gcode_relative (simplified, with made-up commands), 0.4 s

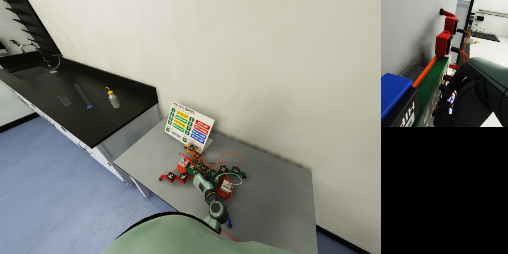R 407 -268 102, 58 -66 -47, 76 65 3, 1, tips 24 40 129, 25 67 130, 8 54 77, -14 51 68. Base. Head -24 44. Camera 105 -33 869, 66 -29 -69, -40 -92 0

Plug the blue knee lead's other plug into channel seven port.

G91 G1 X-1.5 Y1.1 Z4.7 A-1.3 B-1.1 C-0.7 S0.0
M100 (middle) 0.0 -0.6 1.1
